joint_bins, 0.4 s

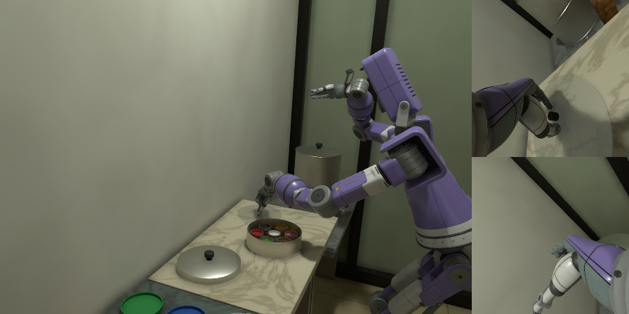R joints 103 53 -25 133 30 -115 138, 500 -290 549, 95 25 -17, 23 -97 -12, 96, tips 15 -12 123, 21 106 124, 4 106 125, -13 107 122. L joints 78 8 -52 61 48 -52 -42, 647 -31 20, 35 12 -93, -32 95 0, 20, tips 15 -22 124, 16 -71 125, 6 -43 74, -10 -40 67. Torso joints 429. Base. Camera 98 1574 744, 37 -89 -27, -92 -39 3

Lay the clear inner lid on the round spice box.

128 128 128 128 128 128 128 255 128 128 128 128 128 128 128 128 128 128 128 128 128 128 128 128 128 128 128 36 128 126 128 128 131 128 128 128 128 128 128 127 128 128 128 128
